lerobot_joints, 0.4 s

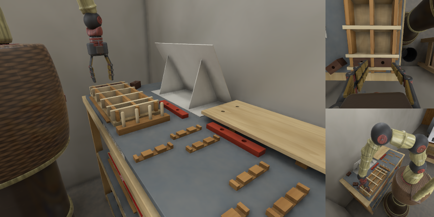R joints -27 23 39 98 -2 19 129, 464 217 118, 0 -1 -100, -98 18 0, 76. Torso joints 411. Base. Camera 40 -690 321, 64 67 -38, 71 -70 -3
{"j1.pos": -26.7, "j2.pos": 23.2, "j3.pos": 39.5, "j4.pos": 98.1, "j5.pos": -1.9, "j6.pos": 19.3, "j7.pos": 129.0, "grip.pos": 58, "t1.pos": 411.4, "forward.pos": 0.0, "left.pos": 0.0, "turn_left.pos": 0.0}

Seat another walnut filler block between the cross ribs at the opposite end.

{"j1.pos": -22.4, "j2.pos": 29.2, "j3.pos": 35.5, "j4.pos": 89.9, "j5.pos": -5.3, "j6.pos": 25.8, "j7.pos": 109.9, "grip.pos": 60, "t1.pos": 411.2, "forward.pos": 0.0, "left.pos": 0.3, "turn_left.pos": 0.0}
